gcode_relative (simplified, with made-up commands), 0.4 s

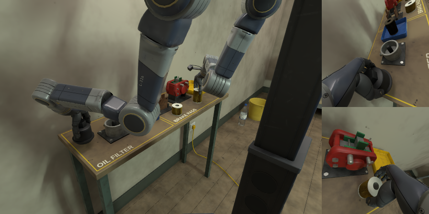R 429 -444 80, 0 0 -100, 78 -63 0, 67, tips 15 6 124, 21 88 125, 4 88 126, -13 88 122, -28 90 109. L 508 277 83, 0 0 -100, -64 76 0, 64, tips 15 -10 124, 21 -88 126, 4 -89 125, -12 -82 121, -27 -84 109. Base. Camera -158 505 496, 62 -65 -44, -72 -69 0

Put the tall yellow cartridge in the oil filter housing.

T1 G91 G1 X0.3 Y0.0 Z-7.6 A0.0 B0.0 C0.0 S52.8
T1 M100 (thumb) -0.9 4.9 0.0
T1 M100 (index) 0.0 -6.1 0.0
T1 M100 (middle) 0.0 -6.3 0.0
T1 M100 (ring) 0.0 -6.6 0.0
T1 M100 (little) 0.1 -5.3 0.1
T2 G91 G1 X0.0 Y0.0 Z0.0 A0.0 B0.0 C0.0 S49.1
